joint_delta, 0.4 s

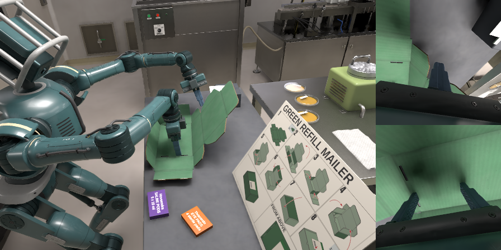R joints 100 14 -98 83 -86 84 -111, 504 -18 16, 11 0 -99, 2 100 0, 90. L joints 93 40 -83 73 96 -73 -57, 621 197 72, 31 -33 -89, 95 5 31, 0. Torso joints 255. Base. Camera 522 -849 648, 2 84 -55, 100 -6 -5

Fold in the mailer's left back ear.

R484500489503491484498501 L473524500549479524525501 T499
